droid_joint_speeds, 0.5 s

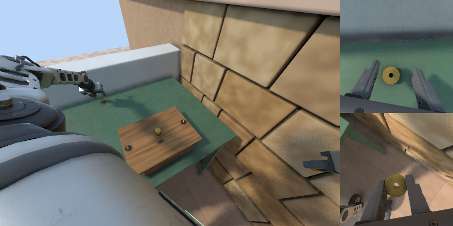R joints 72 66 -79 116 73 -72 29, 447 -260 182, 29 11 -95, 35 -94 0, 29. L joints 58 82 -102 47 116 -27 7, 332 774 63, 33 37 -87, 74 -67 0, 51. Torso joints 476. Base. Head 34 48. Camera 105 45 547, 55 38 -74, 57 -82 0

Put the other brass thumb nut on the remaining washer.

[0.00, 0.00, 0.00, 0.00, 0.00, 0.00, 0.00, 1.00, -0.06, -0.03, -0.02, -0.01, 0.01, 0.08, 0.09, 0.54, 0.000, 0.000, 0.000, 0.000, 0.00, 0.00]
